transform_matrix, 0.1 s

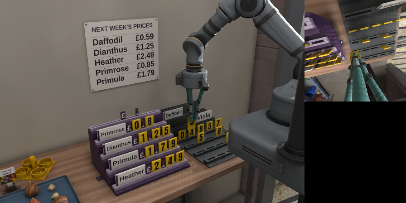R 450 53 155, 0 0 -100, 50 -86 0, 11. Base. Camera -351 717 623, 80 -48 -36, -52 -86 -2
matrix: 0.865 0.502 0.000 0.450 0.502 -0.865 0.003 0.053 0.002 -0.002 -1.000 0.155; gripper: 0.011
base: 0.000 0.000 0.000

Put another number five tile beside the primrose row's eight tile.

matrix: 0.865 0.502 0.002 0.478 0.502 -0.865 0.002 0.093 0.003 -0.001 -1.000 0.186; gripper: 0.000
